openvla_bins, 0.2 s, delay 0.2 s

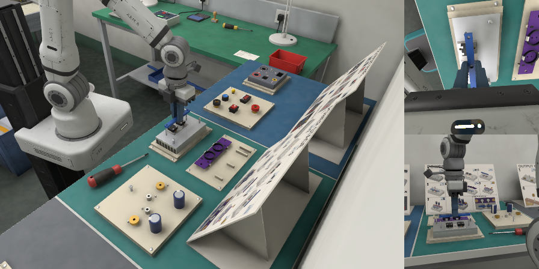R -81 -61 959, -3 76 65, 80 40 -44, 12. Camera 671, 3 -76 -65

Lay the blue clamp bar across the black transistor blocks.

128 128 128 128 128 128 19
